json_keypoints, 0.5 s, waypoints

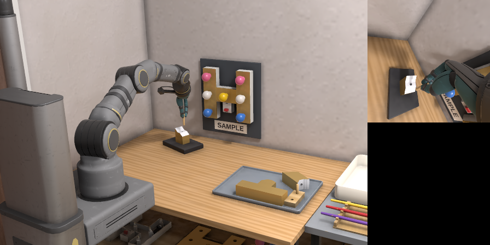R 684 157 144, -1 -1 -100, 89 45 -1, 0, tips 13 31 104, 18 42 105, 3 45 106. Base. Camera -860 -980 759, 76 56 -32, 58 -81 -5
{"arm": {"points": [685.3, 158.1, 263.8, 675.4, 152.8, 143.9, 693.3, 161.8, 143.7], "thumb": [12.6, 31.0, 104.1], "index": [18.1, 41.9, 105.4], "middle": [3.0, 45.1, 105.5]}, "base": [0.0, 0.0, 0.000]}

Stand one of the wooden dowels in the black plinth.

{"arm": {"points": [691.4, 172.3, 245.8, 682.3, 167.3, 125.8, 700.0, 176.6, 125.7], "thumb": [12.7, 32.8, 103.7], "index": [17.9, 40.9, 105.3], "middle": [3.3, 43.1, 104.6]}, "base": [0.1, 0.0, 0.000]}
